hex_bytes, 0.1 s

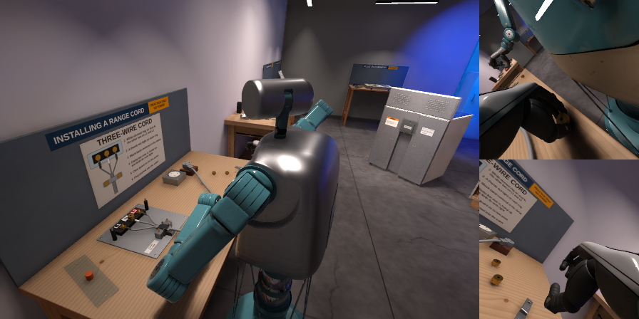R 79 591 1275, -58 76 28, -60 -64 48, 18, tips 17 23 106, 17 70 108, 6 44 75. L -18 705 749, 0 100 0, -54 0 -84, 16, tips 15 -30 124, 24 -60 125, 6 -62 125. Base. Camera 723, 2 45 90, 100 -4 0

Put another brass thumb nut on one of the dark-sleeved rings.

800800800800800800CE9800800800800800800800800800800800800800800800FC1800800800800800800800800800800800800
